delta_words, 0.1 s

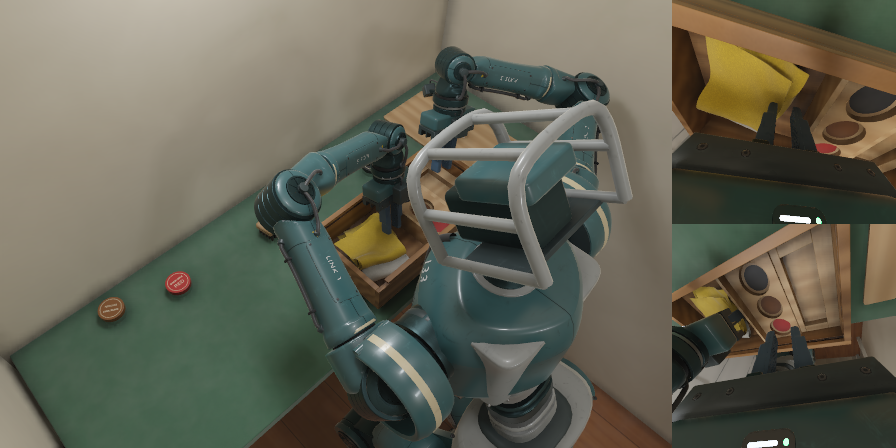R 208 872 817, -4 94 -34, 82 22 52, 20. L 103 963 728, 9 95 -29, 73 13 67, 20. Base. Camera 1013, -1 80 60, 100 2 0

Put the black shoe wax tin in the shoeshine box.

R right 0 L up 14 away 1 tipaway 0 B500500500
